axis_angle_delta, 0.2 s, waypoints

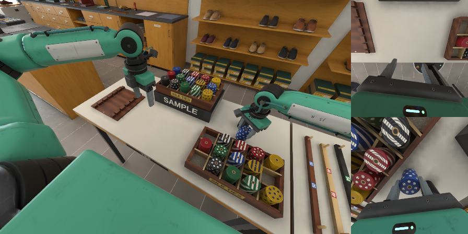R 587 -102 71, 0 0 -100, 68 73 0, 49. L 431 319 234, 0 0 -100, -26 -97 0, 70. Base. Camera 127 36 563, 61 29 -74, 43 -90 0

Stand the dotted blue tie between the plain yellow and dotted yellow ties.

right position: -0.6 -0.4 4.4; rotation: 0.00 0.01 1.00 12.0; gripper: 4.0
left position: -0.1 0.0 0.0
base: 0.0 0.0 0.0
